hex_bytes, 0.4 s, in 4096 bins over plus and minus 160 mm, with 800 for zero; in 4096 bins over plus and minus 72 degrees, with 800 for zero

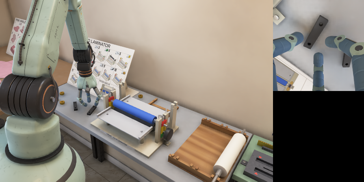R -235 593 938, 0 100 0, -96 0 28, 36, tips 0 -36 147, 18 11 147, -18 10 147. Base. Camera 644, 0 49 87, 100 0 0

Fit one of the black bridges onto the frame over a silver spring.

80F8079208008007F1BFF800800800800800800800800800800800800
